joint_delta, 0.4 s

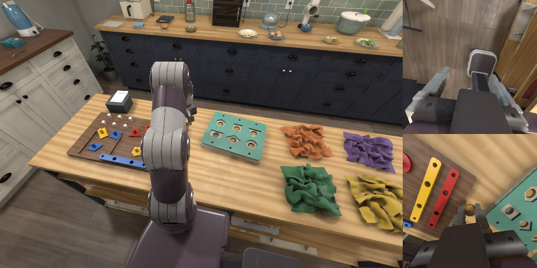R joints 79 26 25 86 3 40 -34, 150 -620 125, 5 -5 -100, -74 -67 0, 25. L joints 10 0 15 129 0 36 -10, 316 231 187, 0 0 -100, 0 -100 0, 94. Torso joints 722. Base. Head -78 51. Camera -44 -76 752, 13 -61 -78, -98 -21 0

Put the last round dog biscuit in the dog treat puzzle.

R626535495467490501531497 L500500500500500500501500 B500500500
